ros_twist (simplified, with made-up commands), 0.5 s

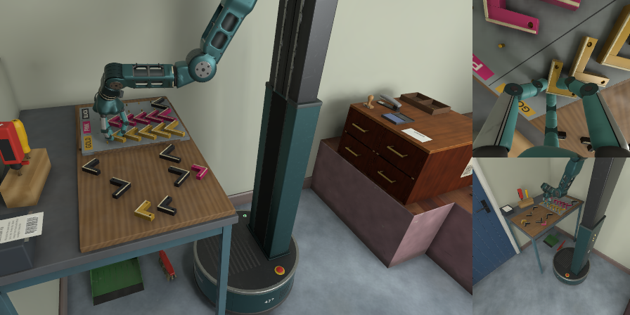R 531 -122 909, 0 0 -100, -47 88 0, 16, tips 0 -15 153, 15 9 152, -14 8 152. Base. Camera 559 945 1487, -37 -75 -55, -91 40 6

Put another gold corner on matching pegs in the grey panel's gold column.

twist: {linear: {x: 0.000, y: 0.000, z: -0.004}, angular: {x: 0.00, y: 0.00, z: 0.00}}
gripper: {position: 0.019}
thumb: {thumb_x: -0.002, thumb_y: -0.030, thumb_z: 0.014}
index: {index_x: 0.038, index_y: 0.026, index_z: 0.021}
middle: {middle_x: -0.036, middle_y: 0.015, middle_z: 0.017}
cmd_vel: {linear: {x: 0.000, y: 0.000}, angular: {z: 0.000}}
